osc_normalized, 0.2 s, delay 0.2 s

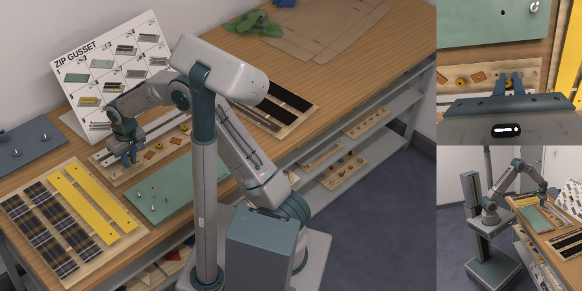R 237 525 41, 1 1 -100, -87 49 0, 15. Base. Camera -816 -141 1379, 65 23 -72, 34 -94 0

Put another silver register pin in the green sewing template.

[0.000, 0.000, 0.000, 0.000, 0.000, 0.000, 0.99, 0.000, 0.000, 0.000]
